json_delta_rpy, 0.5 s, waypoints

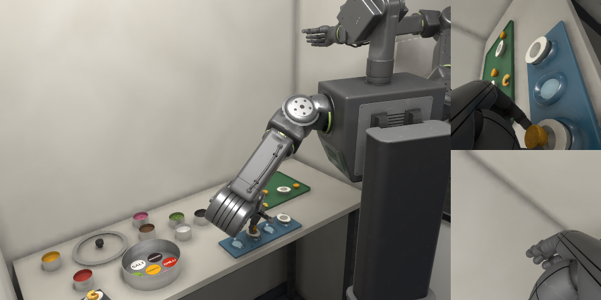R 503 17 655, 51 86 -2, 83 -50 -25, 81, tips 13 -10 103, 18 89 104, 3 90 105, -11 90 102, -24 88 86. L 269 290 56, 19 25 -95, -78 63 1, 12, tips 13 -22 104, 12 -56 105, 6 -36 58, -8 -35 51, -18 -33 47. Base. Camera -883 573 871, 90 -16 -40, -20 -98 -6

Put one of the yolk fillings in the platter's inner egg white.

{"right": {"position": {"x": -0.4, "y": 0.0, "z": 0.2}, "rotation": {"roll": 0.1, "pitch": -0.1, "yaw": 0.0}}, "left": {"position": {"x": -1.0, "y": 0.7, "z": -10.2}, "rotation": {"roll": 0.1, "pitch": 0.0, "yaw": 0.0}, "grip": 0.19, "thumb": {"thumb_x": -0.1, "thumb_y": 2.6, "thumb_z": 0.2}, "index": {"index_x": 0.0, "index_y": -2.0, "index_z": 0.0}, "middle": {"middle_x": -0.1, "middle_y": 0.0, "middle_z": -0.1}, "ring": {"ring_x": -0.1, "ring_y": -0.1, "ring_z": -0.2}, "little": {"little_x": -0.2, "little_y": 0.3, "little_z": 0.5}}, "base": {"forward": 0.1, "left": -0.1, "turn_left": 0.0}}
